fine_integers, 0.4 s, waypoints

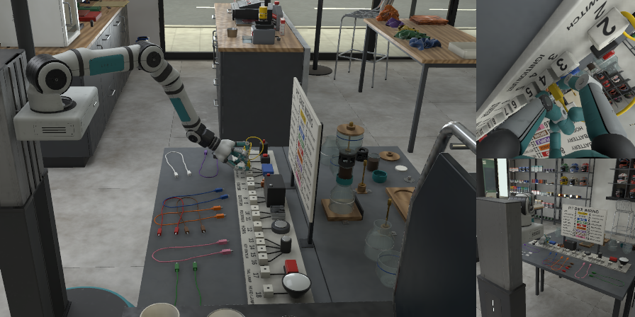R 734 294 54, 84 -13 -53, 51 -14 85, 38, tips 0 28 100, 20 -6 146, 16 21 108, -16 21 108, -20 -6 146. Base. Camera 561 -1636 1022, 6 90 -44, 100 -6 2
73420,29370,5384,17574,14100,8413,3824,0,2791,9964,1954,-572,14577,1571,2147,10829,-1621,2139,10841,-1957,-571,14611,0,0,0

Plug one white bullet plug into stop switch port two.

65222,30861,9149,14477,17383,4642,3838,0,2798,9955,1903,-588,14680,1569,2172,10869,-1635,2187,10890,-1888,-548,14613,-6,-5,2
